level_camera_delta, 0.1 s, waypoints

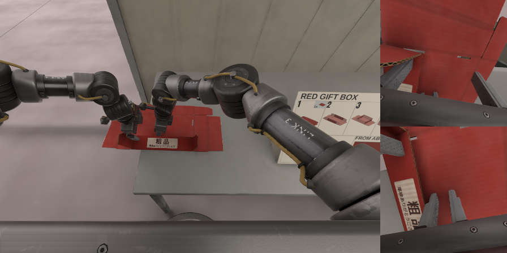R -145 631 421, -27 96 1, 0 -1 100, 20. L -237 601 427, 1 95 31, 1 -31 95, 108. Base. Head 0 55. Camera 1447, 0 82 58, 100 0 0

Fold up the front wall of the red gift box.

R500508501499500500501 L499493496502500500502 B500500500 E498500
